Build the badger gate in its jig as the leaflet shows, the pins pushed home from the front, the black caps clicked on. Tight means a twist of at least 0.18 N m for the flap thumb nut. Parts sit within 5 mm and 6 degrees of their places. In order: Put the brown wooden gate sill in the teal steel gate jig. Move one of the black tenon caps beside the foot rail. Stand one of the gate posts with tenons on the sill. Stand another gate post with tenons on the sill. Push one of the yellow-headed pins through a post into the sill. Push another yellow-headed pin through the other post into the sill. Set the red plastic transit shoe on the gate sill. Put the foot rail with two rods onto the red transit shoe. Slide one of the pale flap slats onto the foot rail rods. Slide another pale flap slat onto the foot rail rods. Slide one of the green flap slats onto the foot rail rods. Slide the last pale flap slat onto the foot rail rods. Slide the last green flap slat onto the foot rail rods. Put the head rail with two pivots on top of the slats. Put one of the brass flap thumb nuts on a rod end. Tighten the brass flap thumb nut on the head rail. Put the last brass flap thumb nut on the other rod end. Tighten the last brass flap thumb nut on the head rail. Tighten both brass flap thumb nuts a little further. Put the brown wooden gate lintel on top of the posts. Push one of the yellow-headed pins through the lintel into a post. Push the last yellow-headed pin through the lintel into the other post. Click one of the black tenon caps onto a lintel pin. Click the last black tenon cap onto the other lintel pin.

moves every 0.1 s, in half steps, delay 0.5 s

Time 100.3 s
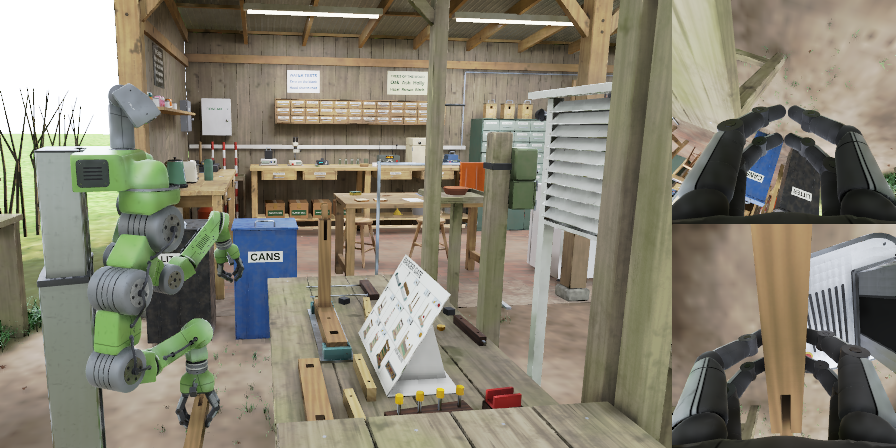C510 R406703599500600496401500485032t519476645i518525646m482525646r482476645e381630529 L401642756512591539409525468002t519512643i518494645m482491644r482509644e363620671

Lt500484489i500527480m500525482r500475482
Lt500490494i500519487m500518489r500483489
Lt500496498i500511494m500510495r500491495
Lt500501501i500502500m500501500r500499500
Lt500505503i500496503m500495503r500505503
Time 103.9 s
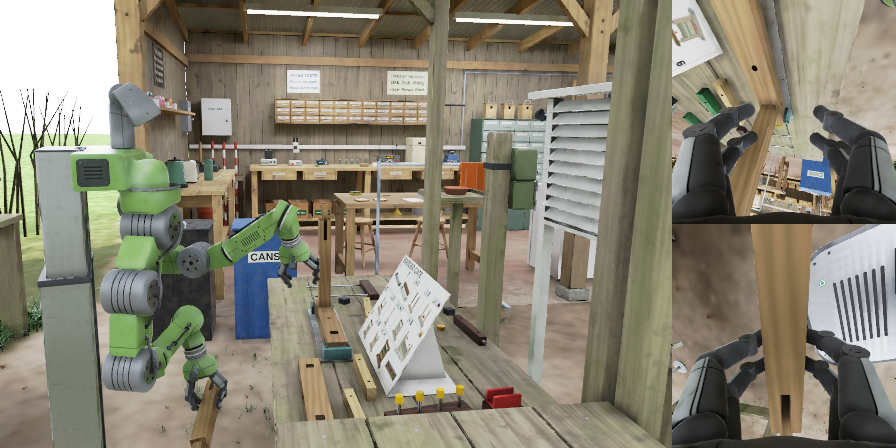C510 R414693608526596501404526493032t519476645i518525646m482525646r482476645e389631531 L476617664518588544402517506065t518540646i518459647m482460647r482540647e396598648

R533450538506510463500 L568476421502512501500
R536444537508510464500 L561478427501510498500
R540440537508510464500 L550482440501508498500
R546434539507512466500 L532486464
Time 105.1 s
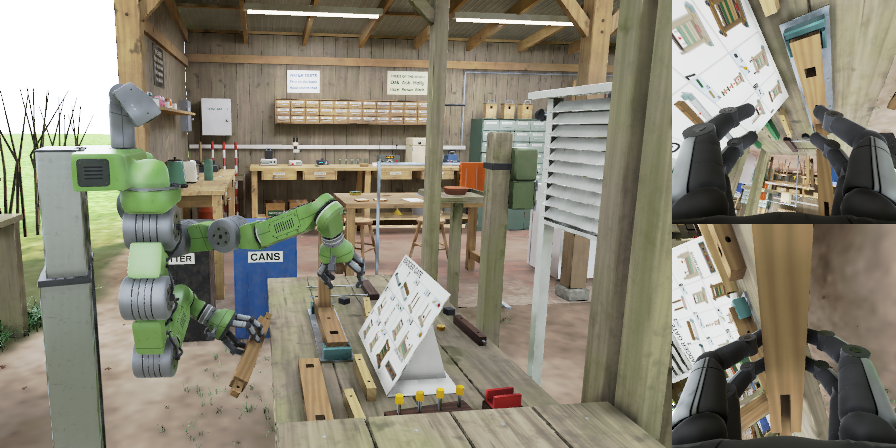C510 R444655632588548498453586521032t519477645i518525646m482525646r482476645e394636557 L508606625521587545403512522065t518540646i518459647m482460647r482540647e426573625

R587444532507508475500
R588446533508508477500
R589446531508508477500t499543472i500439447
R589446531508508477500
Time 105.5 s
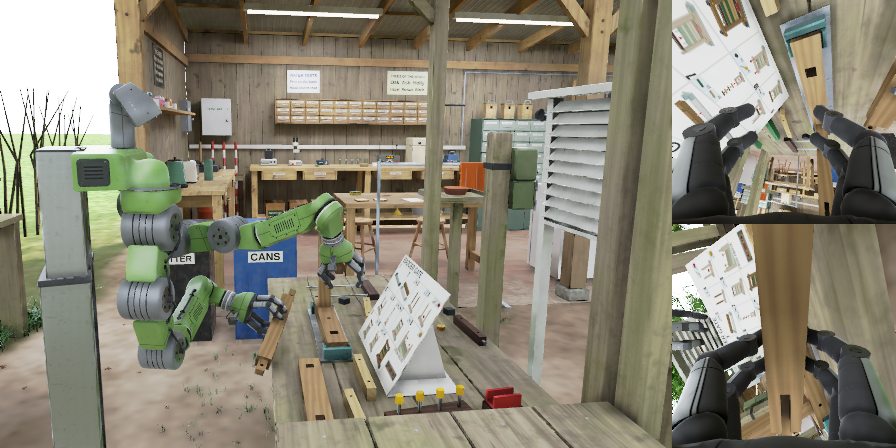C510 R462641639595531491473592529032t519477645i518525646m482525646r482476645e393636568 L508606625522587545403513522065t518540646i518459647m482460647r482540647e426573625

R589448531508508477500
R591446532508508477500
R592448530508508479500
R583452526507508481500
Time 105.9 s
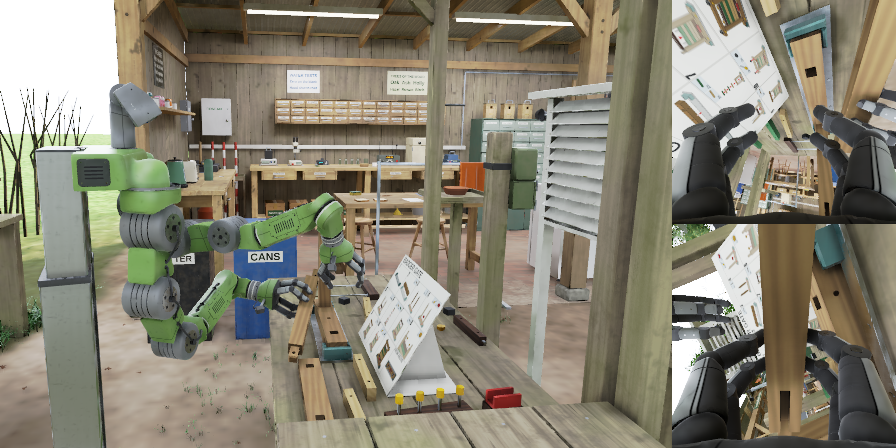C510 R482628646598514485492593537032t519477645i518526646m482525646r482476645e398635581 L508606625522587545403513522065t518540646i518459647m482460647r482540647e426573625

R568460519505506485500
R543472511503504493500
R515486505501500498500
R500496500
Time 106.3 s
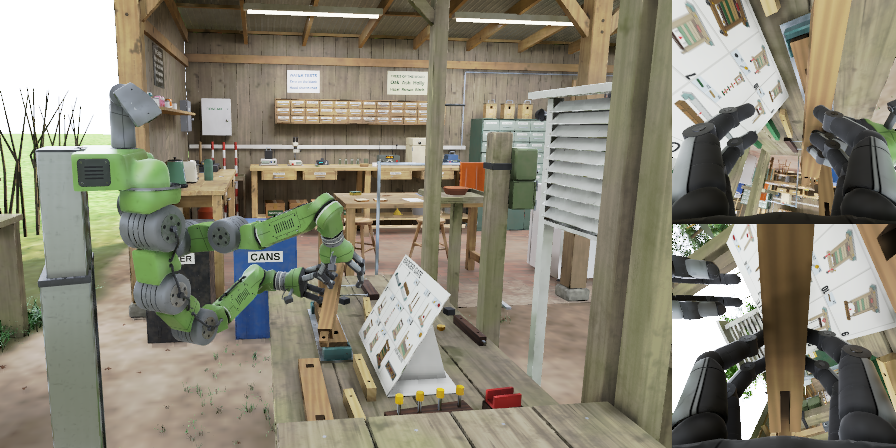C510 R502616652598498478511590542032t518477645i518526646m482525646r482476645e407630595 L508606625522587545403513522065t518540646i518459647m482460647r482540647e426573625

hold
hold
hold
hold
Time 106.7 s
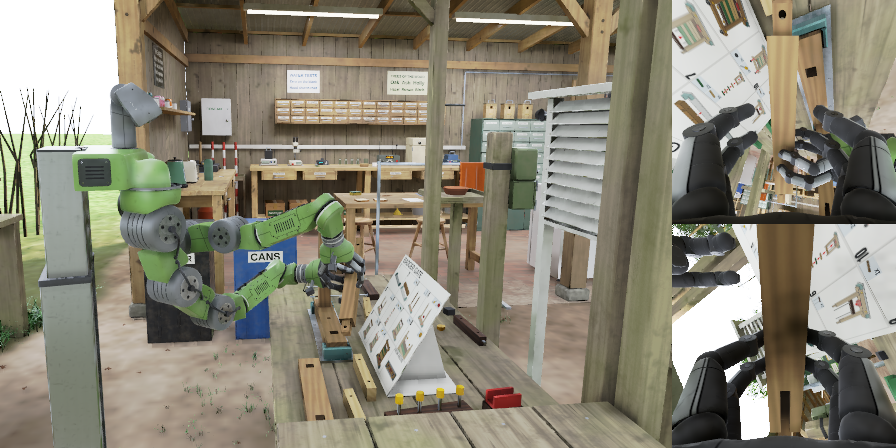C510 R515609655596490473521587545032t518477645i518526646m482525646r482476645e417623605 L508607626522587545403513522065t518540646i518459647m482460647r482540647e426573625

R496498503 L496498503
hold
R497496501
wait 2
L499510502501498498500
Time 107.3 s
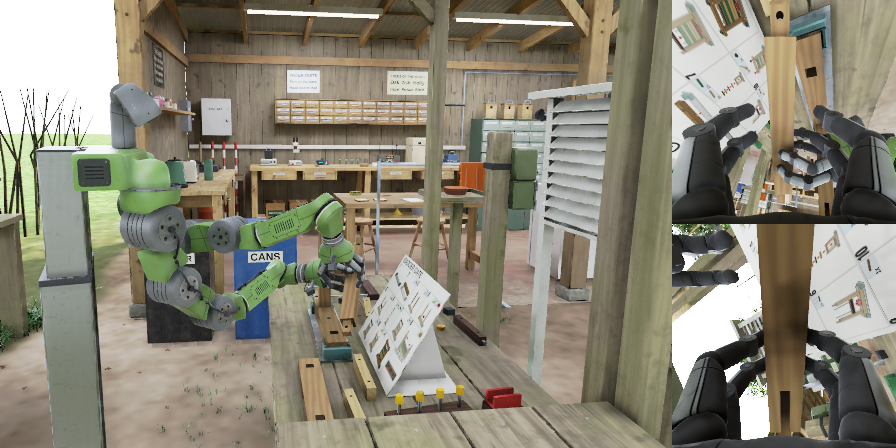C510 R515609655596490474521587545032t518477645i518526646m482525646r482476645e417623605 L508607625522587545403513522065t518540646i518459647m482460647r482540647e426573625

L505526504502496496500e504512502
L508540511502496496500e505518504
L510546516502496496500
L510544520
L508538521
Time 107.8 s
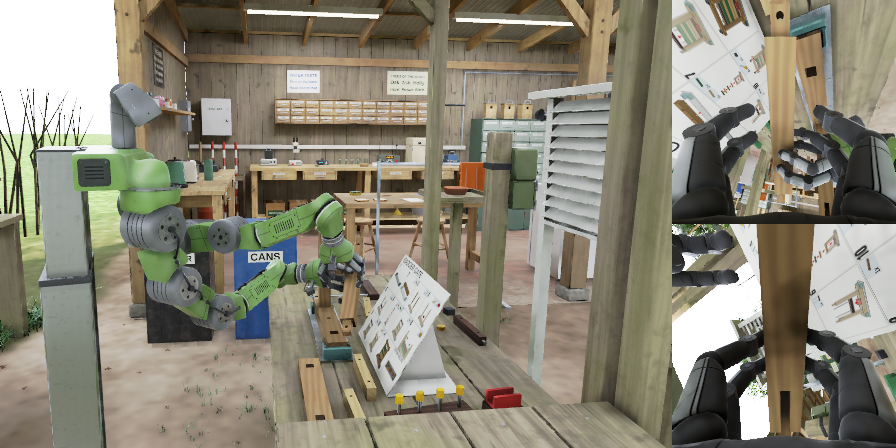C510 R515609655596490474521587545032t518477645i518526646m482525646r482476645e417623605 L508607626522587545403513522065t518540646i518459647m482460647r482540647e426574625

L503530517
L501518512
L499506506
hold
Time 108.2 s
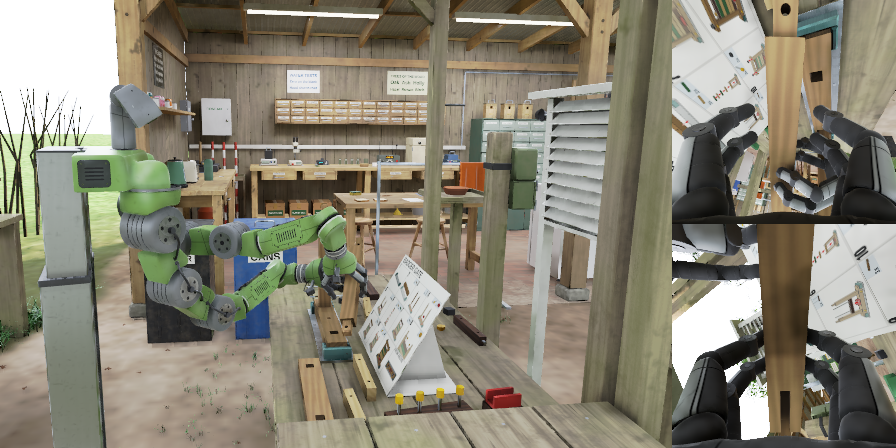C510 R515609655596491474521587545032t518477645i518526646m482525646r482476645e417624605 L511616628522586547403514519065t518540646i518459647m482460647r482540647e426578626

hold
hold
hold
hold
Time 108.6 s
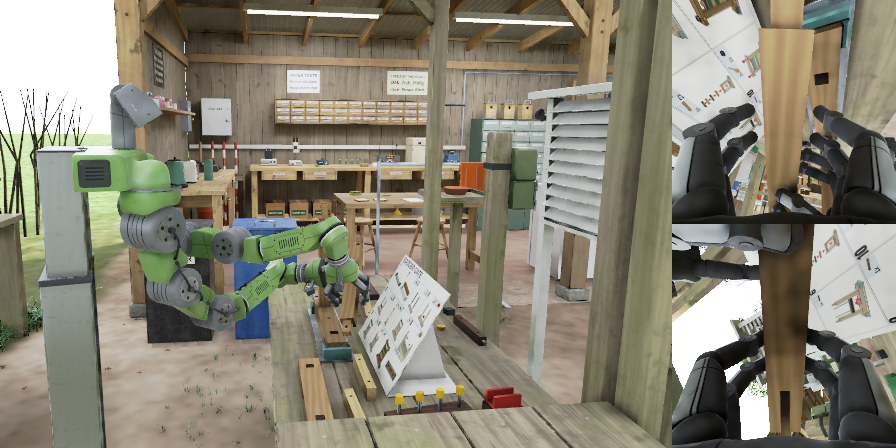C510 R515609655596490474521587545032t518477645i518526646m482525646r482476645e417624605 L513622632522585547403515519065t518540646i518459647m482460647r482540647e427582628

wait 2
Lt500495500i500505500m500505500r500495500
Rt501543473
L496498500t500495500i500505500m500505500r500495500
Lt500495500i500505500m500505500r500495500
Lt500495500i500505500m500505500r500495500
Lt500495500i500505500m500505500r500495500
Lt500495500i500505500m500505500r500495500
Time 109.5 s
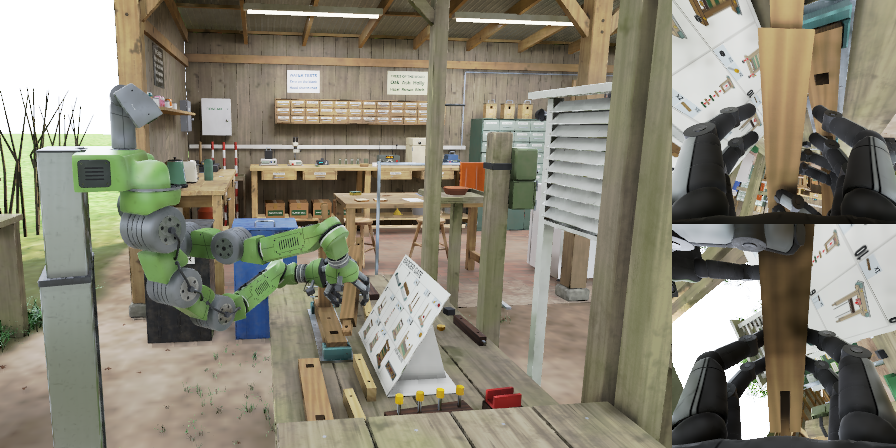C510 R515609655596490474521587545032t518477645i518526646m482525646r482476645e417624605 L513622632522585547403515519060t518537647i518462647m482462647r482538647e427582628

Lt500495500i500506500m500505500r500495500
Lt500495500i500506500m500505500r500495500
Lt500495500i500506500m500505500r500495500
Lt500500499i500501500m500501500r500495500
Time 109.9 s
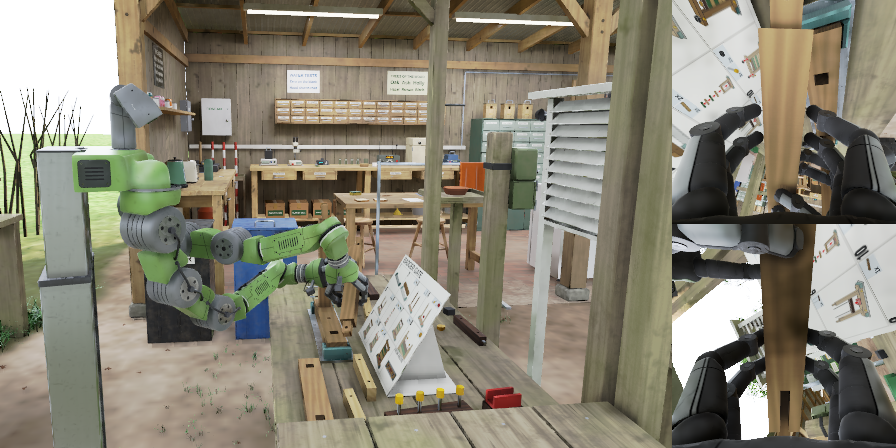C510 R515609655596490474521587545032t519478645i518526646m482525646r482476645e417624605 L512622632522585547403515520048t518531647i518467647m482468647r482533647e427582628

Lt500491497i500514496m500513496r500488497
Lt500471487i500541480m500540480r500462481
Lt500457475i500557458m500557459r500444459
Lt500453469i500560450m500560451r500441451
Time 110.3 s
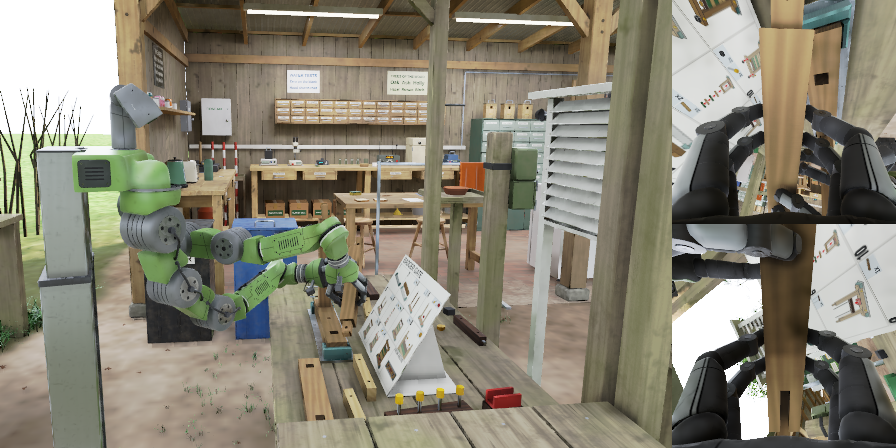C510 R515609655596490474521587545032t519478645i518526646m482525646r482476645e417624605 L512622632522585547403515520038t518526647i518473647m482472647r482527647e427582628

L496496498r500442452
hold
Lt500455471r500443453
hold
R497498501501500498500t499524490i500460480m500462481r500535484
Rt500499500i500499500m500499500r500501500
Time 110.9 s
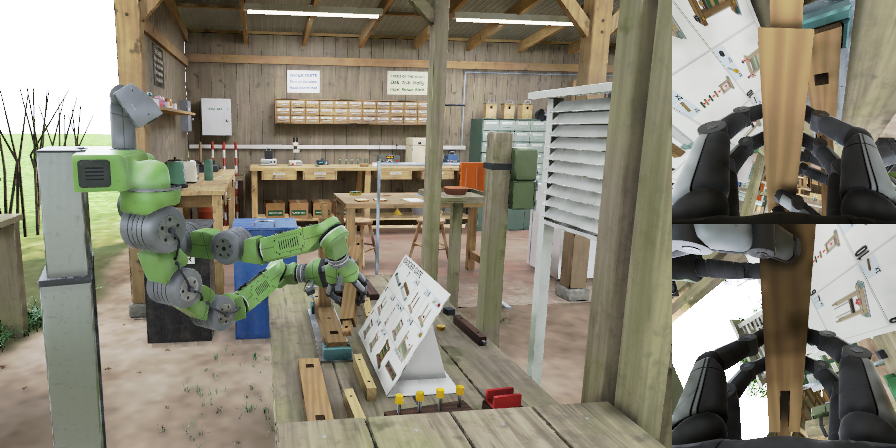C510 R515609655596490474521587545032t519477645i518526646m482525646r482476645e417624605 L512622632522586547403515520032t518523645i518475646m482475646r482523645e427582628

Ri500501500m500501500r500500501
Rt500499500i500501500m500501500r500500499
Rt500499500i500501500m500501500r500500499
Rt500498500i500501500m500501500r500499500
Rt500491500i500508500m500509500r500491500
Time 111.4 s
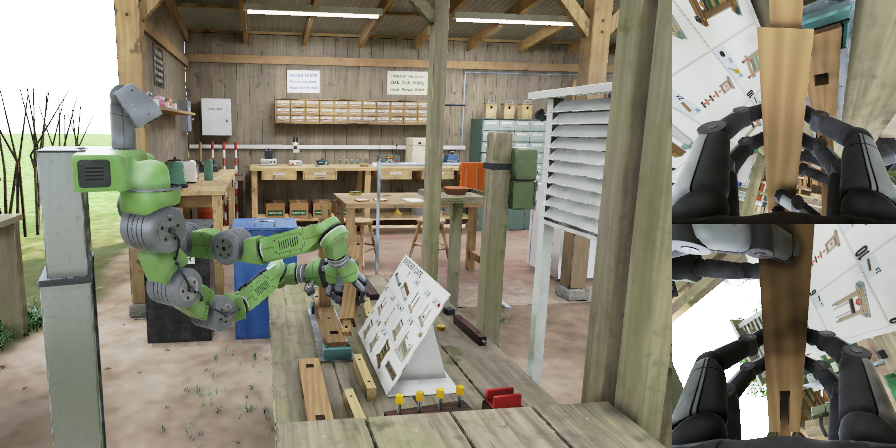C510 R515609655596490474521587545033t519476645i518525646m482525646r482475646e417624605 L512622632523586547403515520032t519523645i518475646m482475646r482523645e427582628

Rt500491501i500509500m500510500r500490501
Ri500506500m500507500r500493500
Rm500502500
R488500501r500499500
R476500504
R460502510
